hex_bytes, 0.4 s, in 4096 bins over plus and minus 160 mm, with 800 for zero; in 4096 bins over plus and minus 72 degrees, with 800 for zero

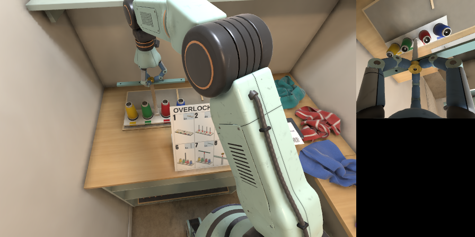R -110 445 511, 0 100 -1, 68 0 -73, 21, tips 0 -19 132, 16 8 132, -16 10 132. Base. Camera 707, 0 81 58, 100 0 0

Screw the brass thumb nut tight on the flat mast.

8078018047FC800667CF180079D81C88182A83578E84A830800800800
